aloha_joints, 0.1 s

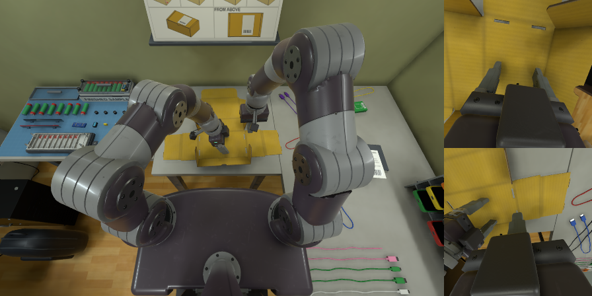R joints -12 23 20 106 1 33 8, 410 -111 906, -3 0 -100, 6 -100 0, 0. L joints -21 10 72 69 43 28 -107, 389 -13 819, 0 -34 -94, -100 0 0, 69. Torso joints 680. Base. Head 0 63. Camera 3 0 1535, 45 0 -89, 0 -100 0
[-0.363, 0.170, 1.256, 1.206, 0.745, 0.492, -1.864, 0.74, -0.214, 0.400, 0.344, 1.851, 0.012, 0.577, 0.139, 0.00, 0.680, 0.000, 0.000, 0.000, 0.002, 1.100]

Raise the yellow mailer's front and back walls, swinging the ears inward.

[-0.367, 0.182, 1.278, 1.190, 0.768, 0.476, -1.887, 0.75, -0.206, 0.449, 0.342, 1.765, -0.042, 0.453, 0.177, 0.00, 0.679, 0.000, 0.000, 0.000, 0.004, 1.098]
